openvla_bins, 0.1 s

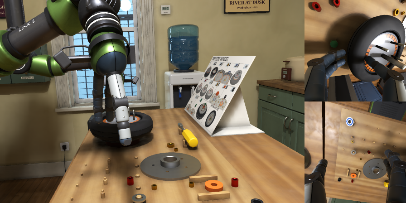R -69 39 443, 4 98 18, -39 -15 91, 126, tips 0 -75 146, 12 74 147, -12 74 147. L -117 38 889, 13 98 -18, 17 -20 -96, 45, tips 0 32 145, 12 -30 147, -12 -30 147. Base. Camera 284, -4 -98 -18

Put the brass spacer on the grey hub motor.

128 128 128 128 128 128 255 128 128 128 128 128 128 128 128 128 128 123 127 128 128 128 91 128 128 128 128 128 128 128 128 128 128 128 128
